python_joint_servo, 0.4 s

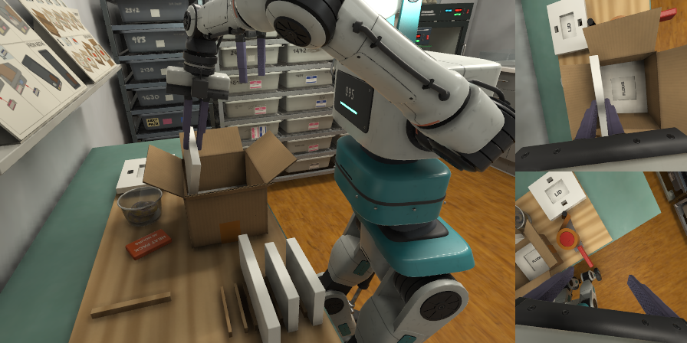R joints 8 133 11 104 -44 96 -133, 329 -391 328, 0 0 -100, -50 -87 0, 128. L joints 127 2 -111 76 -60 77 -14, 503 -37 235, 21 -3 -98, -96 -18 -20, 18. Torso joints 353. Base. Camera 401 632 488, -7 -89 -45, -100 9 -3
right.servo_j([0.132, 2.325, 0.185, 1.807, -0.762, 1.667, -2.318])
right.gripper.move(0.128)
left.servo_j([2.213, 0.038, -1.939, 1.318, -1.046, 1.340, -0.242])
left.gripper.move(0.018)
torso.move(0.353)
base.move(0.000, 0.000, 0.000)

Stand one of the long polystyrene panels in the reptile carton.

right.servo_j([0.131, 2.326, 0.186, 1.807, -0.761, 1.667, -2.317])
left.servo_j([2.181, -0.019, -1.970, 1.292, -1.070, 1.353, -0.232])
left.gripper.move(0.012)
